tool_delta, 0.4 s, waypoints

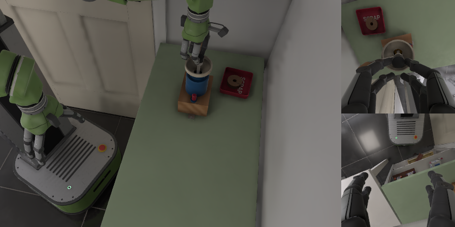R -302 682 365, 0 100 0, 53 0 85, 126, tips 18 -74 147, 18 74 147, -18 74 147, -18 -74 147. L 73 686 660, 0 100 0, -44 0 -90, 24, tips 19 20 147, 18 -20 146, -18 -15 145, -18 14 144. Base. Camera 918, 0 84 54, 100 0 0

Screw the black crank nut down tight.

R500500500500500500500 L503509500500500437506t500504500i500498500m500496500r500504500 B500500500
